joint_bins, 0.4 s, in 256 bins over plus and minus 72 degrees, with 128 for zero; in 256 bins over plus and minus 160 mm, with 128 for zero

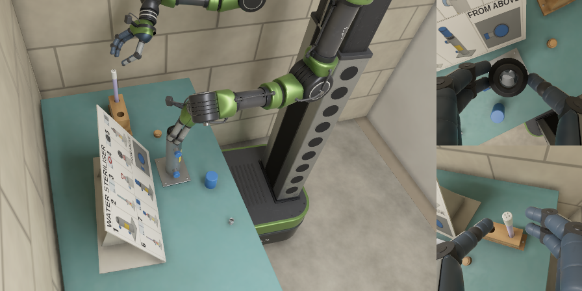R joints 5 3 91 60 -81 38, 612 -120 264, 70 33 -63, 42 -91 0, 40, tips 0 -29 145, 12 28 146, -12 28 146. L joints 11 -3 101 45 -104 52, 483 192 213, 35 -17 -92, -45 -89 -1, 45, tips 0 31 145, 12 -31 147, -12 -31 147. Torso joints 809. Camera 675 982 1174, -25 -58 -78, -96 25 12

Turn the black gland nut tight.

128 128 128 128 128 128 81 128 128 128 128 128 128 128 128 128 113 114 141 113 181 185 118 128 133 129 128 124 128 128 125 128 128
